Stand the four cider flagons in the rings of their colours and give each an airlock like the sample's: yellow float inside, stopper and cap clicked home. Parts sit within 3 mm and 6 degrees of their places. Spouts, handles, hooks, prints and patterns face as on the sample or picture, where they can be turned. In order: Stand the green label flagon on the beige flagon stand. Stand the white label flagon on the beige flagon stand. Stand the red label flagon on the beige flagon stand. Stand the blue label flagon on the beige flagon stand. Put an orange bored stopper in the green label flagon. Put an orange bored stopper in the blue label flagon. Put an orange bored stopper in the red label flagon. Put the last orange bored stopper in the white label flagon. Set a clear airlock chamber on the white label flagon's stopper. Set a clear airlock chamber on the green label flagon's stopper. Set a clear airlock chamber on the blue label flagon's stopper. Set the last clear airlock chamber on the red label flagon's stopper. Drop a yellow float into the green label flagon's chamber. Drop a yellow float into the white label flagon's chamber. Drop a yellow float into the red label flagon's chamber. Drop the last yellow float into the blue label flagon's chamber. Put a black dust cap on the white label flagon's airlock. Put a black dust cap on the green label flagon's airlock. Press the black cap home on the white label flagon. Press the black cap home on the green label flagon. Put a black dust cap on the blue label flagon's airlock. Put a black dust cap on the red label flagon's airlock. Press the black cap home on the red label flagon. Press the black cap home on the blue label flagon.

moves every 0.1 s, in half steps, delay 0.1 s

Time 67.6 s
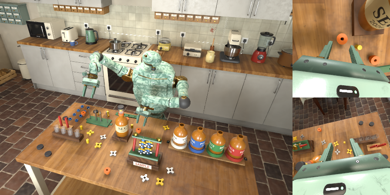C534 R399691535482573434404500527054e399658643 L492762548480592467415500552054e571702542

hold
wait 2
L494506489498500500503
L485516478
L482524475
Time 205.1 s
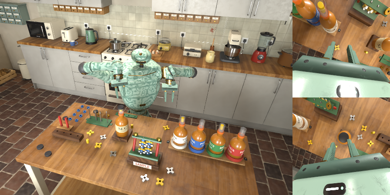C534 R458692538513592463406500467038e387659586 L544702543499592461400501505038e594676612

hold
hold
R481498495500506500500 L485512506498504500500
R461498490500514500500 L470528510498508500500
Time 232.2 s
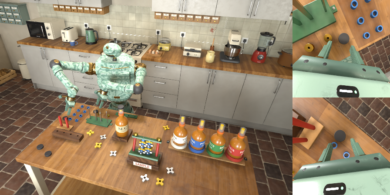C534 R332767587467592479445500583057e306678642 L395765611464590475443500582057e485714606

L497502506
hold
hold
R500498502
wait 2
R489510490 L487510490
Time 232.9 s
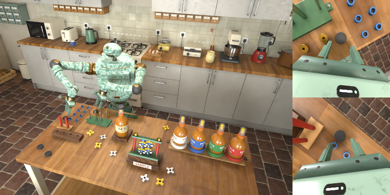C534 R332767587467592479445500583057e306678642 L393766612464590476445500583057e483715607

R477522480498500500500 L475522480
R471534477 L469530477
R473538480 L473534480
R486536488 L483536489
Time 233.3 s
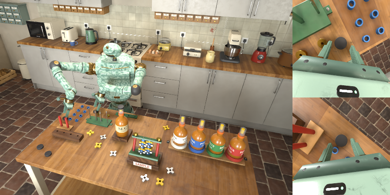C534 R328771583467592478445500584057e306681641 L389771609464590476445500583057e479718607

R496530497 L494530497
R500516502 L500516500
hold
hold
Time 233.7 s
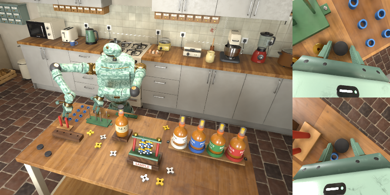C534 R325778582467592478445500584057e306684639 L386777607464590476445500583057e478722608

R502500500
hold
hold
R500498502500500500460 L502500502500500500460
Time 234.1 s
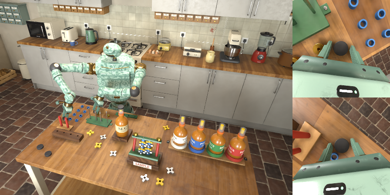C534 R326778581467592478445500584057e306684638 L386777607464590476445500583057e478722608

R500498502500500500460 L500500502500500500460
R500498500500500500460 L500498500500500500460
R500498500500500500490 L500498500500500500490
R502496500500500500490 L502496500500500500490
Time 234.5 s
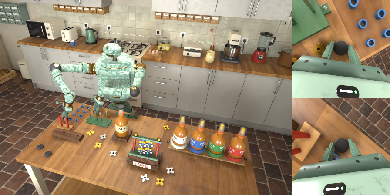C534 R325778581467592478445500584044e306684638 L386777607464590476445500583044e478722608

R502482502500500500490 L500484502500500500490
R500462502500498500500e489494521 L500468502
R504438503500496500500 L500450500
R512420502500492500500 L500440500
